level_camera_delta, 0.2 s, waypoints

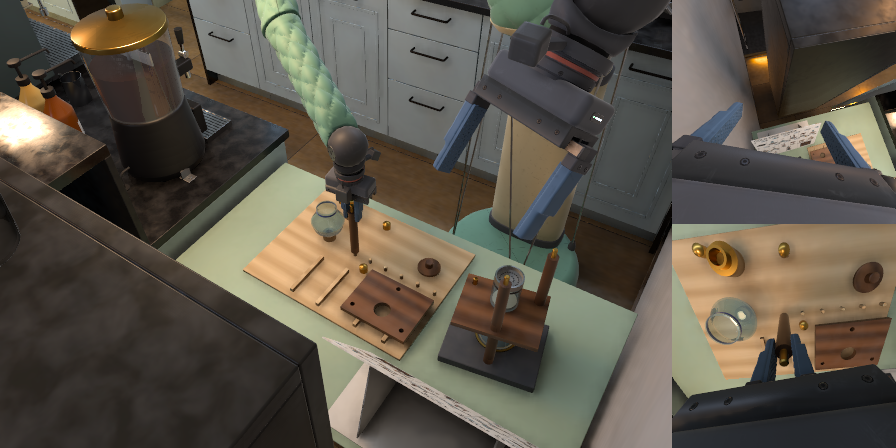R -27 1002 1001, 0 100 0, 87 0 -49, 20. L 118 391 414, -49 81 -33, -49 6 87, 110. Camera 1164, -5 72 69, 100 7 0

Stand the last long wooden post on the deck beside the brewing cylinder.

R516467488500500500480 L500499501500500500500
